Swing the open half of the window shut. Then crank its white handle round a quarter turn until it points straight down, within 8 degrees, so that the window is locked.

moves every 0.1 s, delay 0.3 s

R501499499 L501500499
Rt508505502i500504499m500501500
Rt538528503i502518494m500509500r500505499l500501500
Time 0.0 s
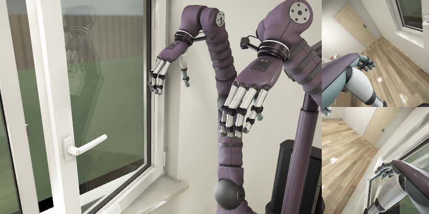C519 R510553470500600500426500432114t515476637i521609641m504609641r487610636l472611618e568578507 L546553392500600500574500567114t515524637i521391641m504391641r487390636l472389618e622572409

Rt566565490i503529487m500533495r498518496l497506496
Rt562597466i505540475m500542490r497534489l494513491
Rt519609447i504526482m500546478r495538483l489521483
Rt484581455i502513490m500526484r496528483l489521481
Rt473543476i501509491m500514489r498514489
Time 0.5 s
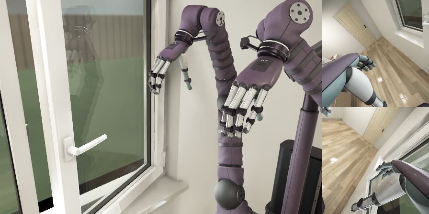C519 R510553470500600500426500433107t554502640i523626635m504622641r487617635l472611618e568578507 L547553392500600500574500567114t515524637i521391641m504391641r487390636l472389618e623572409

Rt484513494m500506494r499509492
R501500499t491505498
R497503495500501501500t495503499
R491509487499503502500
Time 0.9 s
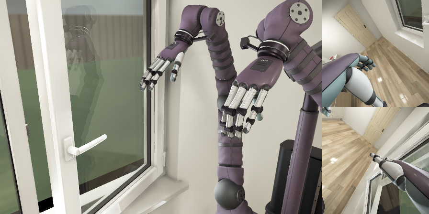C519 R510553470500600500426500433032t571613585i526654616m504667620r482656616l460631602e568578507 L547553392500600500574500567114t515524637i521391641m504391641r487390636l472389618e623572409

R483517476498505504500t499501499
R475524466498507506500
R469530459497510508500
R465533455496512509500
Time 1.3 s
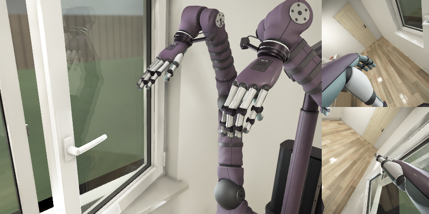C519 R508555468499600499425499434032t562618583i527659610m504670616r482662611l459632601e570578508 L547553392500600500574500567114t515524637i521391641m504391641r487390636l472389618e623572409

R463535455495513510500
R462535455495514511500
R460535457495515512500
R458534458494516513500
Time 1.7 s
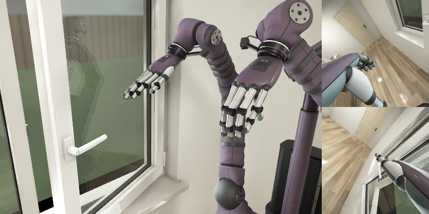C519 R497565454490599496418490443032t562618583i527659610m504670616r482662611l459632601e575579509 L547553392500600500574500567114t515524637i521391641m504391641r487390636l472389618e623572409

R457533461494517514500
R456532463493517515500
R456530468494518515500
R457527473494518515500
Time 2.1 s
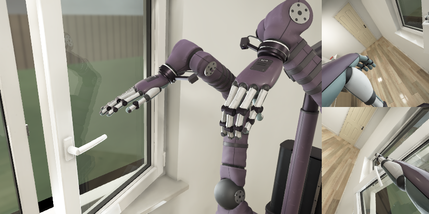C519 R483577440477597494412476460032t562618583i527660610m504670616r482662611l459632601e578578505 L547553391500600500574500567114t515524637i521391641m504391641r487390636l472389618e623572409

R462521480494515513500
R470515487495511510500
R478509495497507507500
R483504501
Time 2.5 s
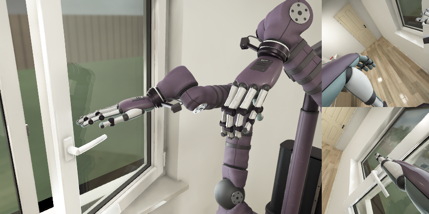C519 R467586429460591494411459481032t562618583i527660610m504670616r482662611l459632601e580575496 L546553391500600500574500567114t515524637i521391641m504391641r487390636l472389618e623572409

R484501506499503502500r499497503
R483500507499503500500
R480500508500505500500r499498501
R476500508500507500500
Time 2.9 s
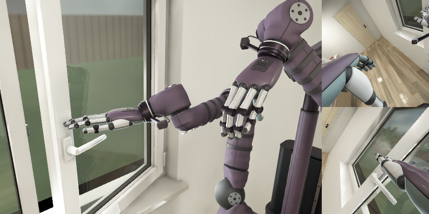C519 R458589427452588495413452490032t562618583i527660610m504670616r483661612l459632601e578574492 L547553391500600500574500567114t515524637i521391641m504391641r487390636l472389618e623572409

R471500508500510500500r498502497
R467500508500513501500r498503495
R466501507500515501500
R467501507500516501500r498502497
